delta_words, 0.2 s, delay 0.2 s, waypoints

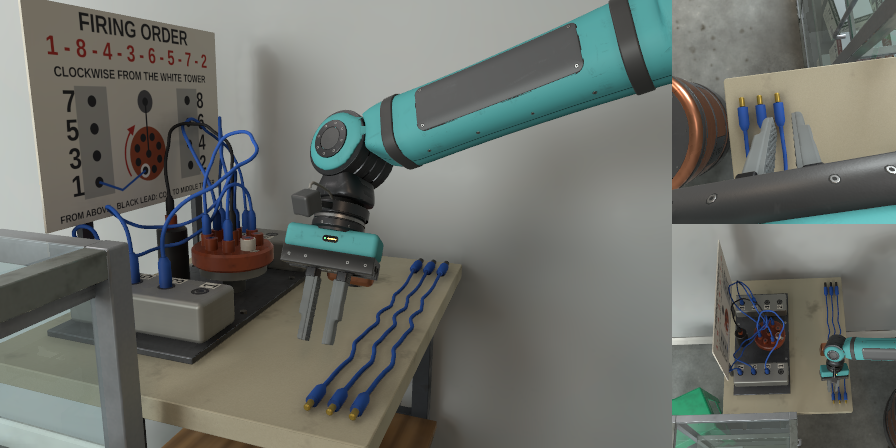R -21 266 598, -19 89 -41, -96 -8 27, 18. Camera 1142, 0 22 97, 100 0 0

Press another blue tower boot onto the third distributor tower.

R right 5 down 13 near 1 tipnear 3 cw 3 tipright 3
